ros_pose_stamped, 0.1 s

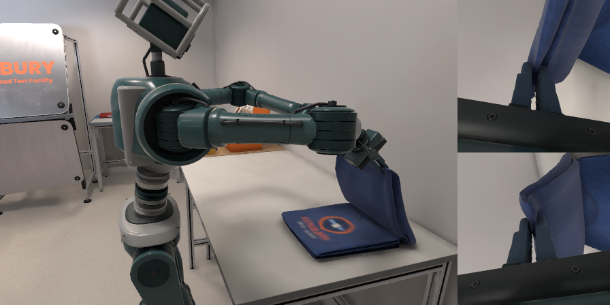R 663 -185 282, 74 -1 -67, -67 3 -74, 7. L 676 20 284, 75 -2 -66, -66 3 -75, 7. Base. Camera -27 -855 581, 28 92 -28, 96 -29 -1
right_pose: {position: {x: 0.6628, y: -0.1845, z: 0.2818}, orientation: {x: -0.634, y: 0.658, z: -0.287, w: 0.287}}
right_gripper: {position: 0.0067}
left_pose: {position: {x: 0.6758, y: 0.0201, z: 0.2835}, orientation: {x: -0.632, y: 0.657, z: -0.292, w: 0.288}}
left_gripper: {position: 0.0071}
base: {forward: 0.0000, left: 0.0000, turn_left: 0.000}

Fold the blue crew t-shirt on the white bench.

right_pose: {position: {x: 0.6459, y: -0.1851, z: 0.2709}, orientation: {x: -0.641, y: 0.664, z: -0.273, w: 0.272}}
right_gripper: {position: 0.0042}
left_pose: {position: {x: 0.6585, y: 0.0212, z: 0.2723}, orientation: {x: -0.639, y: 0.663, z: -0.275, w: 0.277}}
left_gripper: {position: 0.0058}
